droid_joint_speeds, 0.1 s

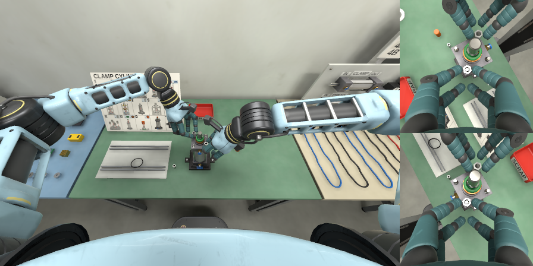R joints 102 47 -108 135 -104 54 -60, 372 -40 191, 21 38 -90, 88 -48 0, 16, tips 19 -16 130, 19 16 131, -19 10 129, -19 -9 129. L joints 83 36 -87 95 108 -77 28, 440 39 190, -22 -39 -89, -88 48 1, 15, tips 18 17 131, 19 -15 131, -19 -9 129, -19 10 129. Torso joints 782. Base. Head 0 54. Camera 126 0 622, 58 0 -81, 0 -100 0

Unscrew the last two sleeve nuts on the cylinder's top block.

[-0.14, -0.87, 0.20, 0.01, -0.48, 1.20, 2.68, 0.80, 0.000, 0.000, 0.009, 0.000, 0.000, 0.000, 0.000, 0.000, 0.000, 0.000, -0.013, 0.006, 0.06, -0.89, -0.03, -1.12, 0.02, -0.93, -1.90, 0.79, 0.000, -0.011, 0.000, 0.000, 0.000, 0.000, 0.000, -0.011, 0.004, 0.000, 0.013, 0.001, 0.000, 0.000, 0.000, 0.00, 0.00, 0.00]
